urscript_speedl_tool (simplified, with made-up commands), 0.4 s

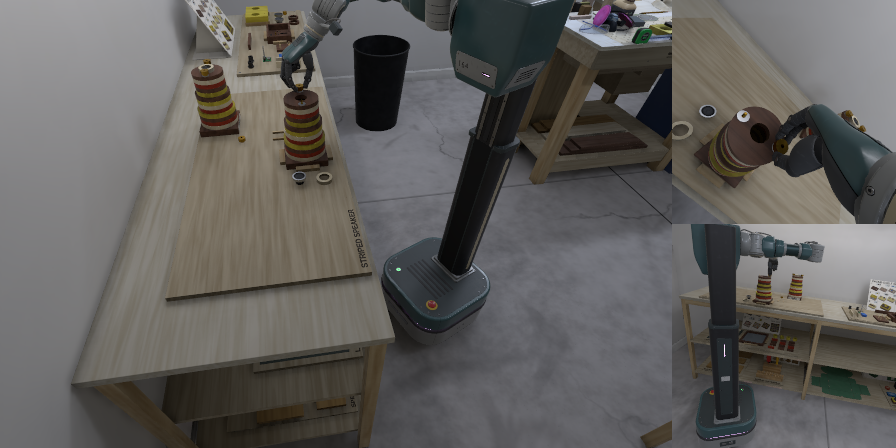R -115 485 1056, 0 100 0, -94 0 -35, 17, tips 15 30 124, 24 62 125, 6 62 125, -10 43 56, -22 42 51. Base. Camera 1584, -1 71 70, 100 1 0

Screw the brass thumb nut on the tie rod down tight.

speedl(in_tool([-0.001, 0.002, -0.002, -0.01, 0.00, 1.97]), a=5)
rq_move(249)
set_thumb([-0.002, -0.003, 0.000])
set_index([0.000, 0.000, 0.000])
set_middle([0.000, 0.000, 0.000])
set_ring([0.000, 0.000, 0.000])
set_little([0.000, 0.000, 0.000])
set_base([0.000, 0.000, 0.000])
